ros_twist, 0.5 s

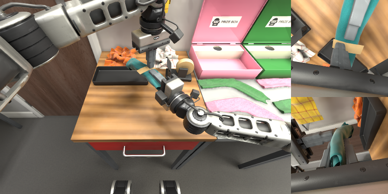R 455 -25 935, 84 54 0, 0 0 -100, 22. L 493 -18 958, 0 0 -100, -53 85 0, 0. Base. Head 0 52. Camera 115 0 1249, 62 0 -79, 0 -100 0

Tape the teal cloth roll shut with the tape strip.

right_twist: {linear: {x: 0.000, y: 0.000, z: 0.000}, angular: {x: 0.00, y: 0.00, z: 0.00}}
right_gripper: {position: 0.012}
left_twist: {linear: {x: 0.000, y: -0.001, z: -0.012}, angular: {x: 0.00, y: 0.00, z: 0.00}}
left_gripper: {position: 0.000}
cmd_vel: {linear: {x: 0.000, y: 0.000}, angular: {z: 0.000}}
head: {pan: 0.00, tilt: 0.00}
